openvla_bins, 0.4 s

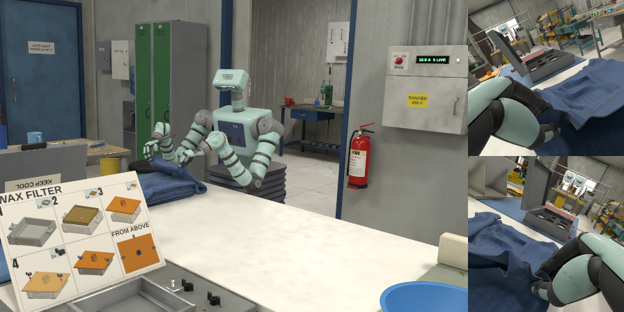R -395 17 2186, 13 95 -29, -63 -15 -76, 1, tips 12 32 104, 16 45 105, 3 45 104. L -233 49 2044, -51 82 26, 63 15 76, 1, tips 14 -34 103, 19 -47 105, 3 -49 104. Base. Camera 1386, 3 -98 -19

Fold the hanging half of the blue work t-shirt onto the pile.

128 128 128 128 128 128 0 128 128 128 128 128 128 128 128 128 128 128 128 128 128 128 0 128 128 128 128 128 128 128 128 128 135 128 128
